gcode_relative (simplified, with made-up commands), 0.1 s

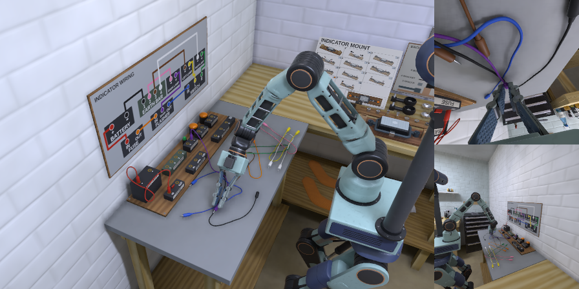R 481 172 35, 7 71 -70, -100 9 -2, 11. Base. Camera 147 967 1009, 31 -71 -63, -92 -40 0

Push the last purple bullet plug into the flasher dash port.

G91 G1 X1.3 Y-1.0 Z11.7 A-2.4 B-1.7 C2.1 S0.0
